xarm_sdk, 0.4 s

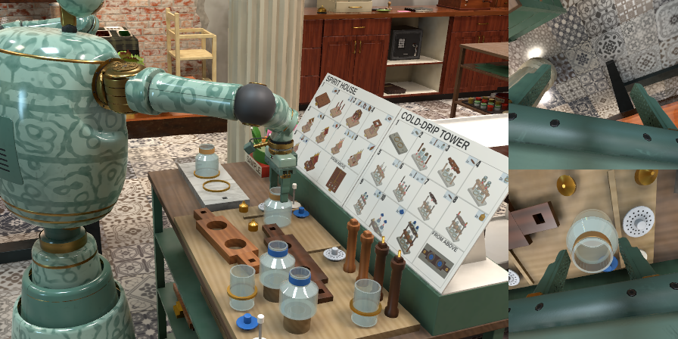R 423 -419 870, 1 0 -100, 47 88 0, 67. L 376 398 1032, 0 0 -100, -43 90 0, 110. Base. Camera -720 -1333 1520, 70 61 -37, 67 -74 2
right.set_servo_cartesian([422.8, -418.9, 869.9, 179.8, 0.3, 151.7])
right.set_gripper_position(521)
left.set_servo_cartesian([375.6, 398.0, 1031.9, -179.9, 0.1, -154.8])
left.set_gripper_position(850)
base.move(0.0, 0.0, 0.0)

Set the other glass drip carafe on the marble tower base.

right.set_servo_cartesian([422.4, -419.5, 869.7, 179.8, 0.3, 151.7])
right.set_gripper_position(310)
left.set_servo_cartesian([375.5, 398.0, 1031.7, -179.9, 0.0, -154.7])
